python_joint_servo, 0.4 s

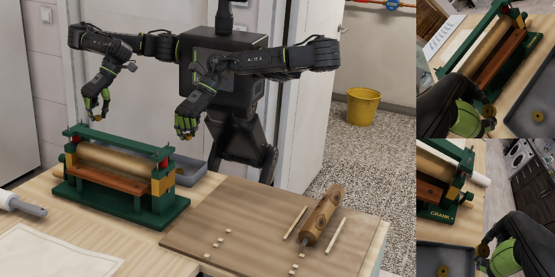R joints 104 62 -94 130 63 -92 89, 433 -252 1015, 0 1 -100, 92 -38 0, 12, tips 15 28 124, 15 63 126, 7 45 62, -10 42 56, -22 42 51. L joints 120 41 -110 123 75 -59 65, 441 85 1029, -1 0 -100, -92 39 1, 11, tips 15 -30 124, 16 -65 125, 6 -46 63, -10 -42 56, -22 -42 51. Torso joints 400. Base. Camera 1625 722 1648, -82 -39 -42, -45 90 3
right.servo_j([1.807, 1.086, -1.635, 2.275, 1.101, -1.600, 1.559])
right.gripper.move(0.012)
right.move_thumb(0.015, 0.028, 0.124)
right.move_index(0.015, 0.063, 0.126)
right.move_middle(0.007, 0.045, 0.062)
right.move_ring(-0.010, 0.042, 0.056)
right.move_little(-0.022, 0.042, 0.051)
left.servo_j([2.093, 0.721, -1.925, 2.147, 1.316, -1.033, 1.139])
left.gripper.move(0.011)
left.move_thumb(0.015, -0.030, 0.124)
left.move_index(0.016, -0.065, 0.125)
left.move_middle(0.006, -0.046, 0.063)
left.move_ring(-0.010, -0.042, 0.056)
left.move_little(-0.022, -0.042, 0.051)
torso.move(0.400)
base.move(0.000, 0.000, 0.000)

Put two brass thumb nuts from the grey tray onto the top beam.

right.servo_j([1.931, 0.887, -1.558, 2.002, 1.249, -1.720, 1.510])
right.gripper.move(0.000)
right.move_thumb(0.016, 0.041, 0.120)
right.move_index(0.017, 0.050, 0.121)
right.move_ring(-0.011, 0.042, 0.056)
right.move_little(-0.022, 0.042, 0.050)
left.servo_j([2.133, 0.695, -1.835, 1.828, 1.620, -1.045, 0.676])
left.gripper.move(0.000)
left.move_thumb(0.016, -0.041, 0.121)
left.move_index(0.017, -0.054, 0.122)
left.move_ring(-0.011, -0.042, 0.057)
left.move_little(-0.021, -0.042, 0.051)
